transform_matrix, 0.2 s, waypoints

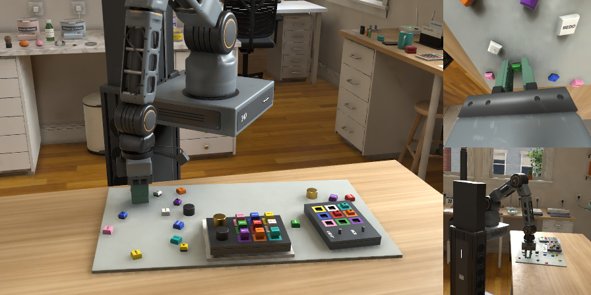R 54 -364 825, 0 0 -100, 58 -81 0, 19. Base. Camera 664 -1268 1392, -38 84 -38, 91 41 1
matrix: 0.813 0.582 -0.002 0.054 0.582 -0.813 0.000 -0.364 -0.001 -0.001 -1.000 0.825; gripper: 0.019
base: 0.000 0.000 0.000

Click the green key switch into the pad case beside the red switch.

matrix: 0.813 0.583 -0.002 0.054 0.583 -0.813 0.000 -0.364 -0.001 -0.001 -1.000 0.826; gripper: 0.000
